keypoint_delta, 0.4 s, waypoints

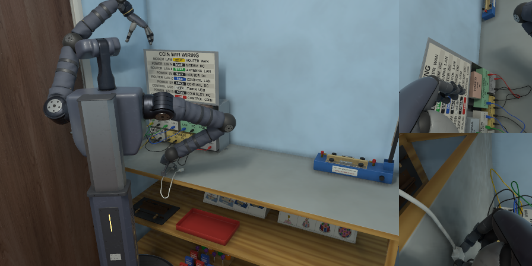R -173 823 1690, 40 71 58, -82 0 57, 3, tips 15 35 124, 16 61 125, 7 45 63, -10 42 56, -22 41 51. L -313 149 1768, -17 97 15, -98 -15 -15, 96, tips 15 12 123, 21 -106 124, 4 -106 125, -13 -107 122, -28 -104 102. Base. Camera 1599, -1 35 94, 100 3 0

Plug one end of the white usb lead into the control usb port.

R499501500506500497496500503t500496500i500504500m500500500r500500500l501499500 L501500500499501500500501499t500500500i500500500m500500500 B500500500
